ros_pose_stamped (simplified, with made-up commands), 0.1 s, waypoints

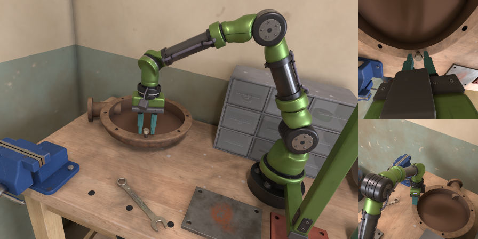R 439 59 120, 0 0 -100, -90 -44 0, 29. Camera 176 658 542, 22 -84 -50, -94 -33 13
pose: {position: {x: 0.4389, y: 0.0593, z: 0.1201}, orientation: {x: 0.850, y: -0.527, z: 0.000, w: 0.001}}
gripper: {position: 0.0287}

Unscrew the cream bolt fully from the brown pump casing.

pose: {position: {x: 0.4388, y: 0.0599, z: 0.1202}, orientation: {x: 0.600, y: -0.800, z: -0.001, w: 0.001}}
